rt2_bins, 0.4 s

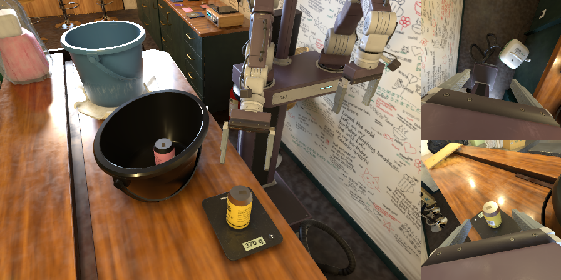R 489 -459 1149, 67 -43 -61, -53 -85 1, 110. L 406 -32 1186, 0 0 -100, 0 -100 0, 110. Camera 1029 -774 1734, -72 29 -63, 37 93 0

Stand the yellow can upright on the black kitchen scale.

0 112 139 153 135 138 128 0 128 128 128 128 128 128 0
